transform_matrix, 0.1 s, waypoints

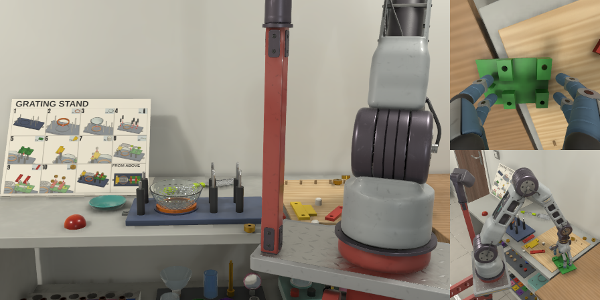R 721 5 882, 0 0 -100, -18 98 0, 104, tips 19 -60 147, 18 60 147, -18 59 147, -18 -60 147. Base. Camera -582 -46 1281, 90 38 -22, 39 -92 0
matrix: -0.984 -0.176 -0.003 0.721 -0.176 0.984 0.003 0.005 0.002 0.004 -1.000 0.882; gripper: 0.104; thumb: 0.019 -0.060 0.147; index: 0.018 0.060 0.147; middle: -0.018 0.059 0.147; ring: -0.018 -0.060 0.147
base: 0.000 0.000 0.000

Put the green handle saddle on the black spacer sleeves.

matrix: -0.983 -0.181 0.002 0.721 -0.181 0.983 -0.002 0.005 -0.002 -0.003 -1.000 0.871; gripper: 0.103; thumb: 0.019 -0.061 0.147; index: 0.018 0.059 0.147; middle: -0.018 0.060 0.147; ring: -0.018 -0.059 0.147
base: 0.000 0.000 0.001
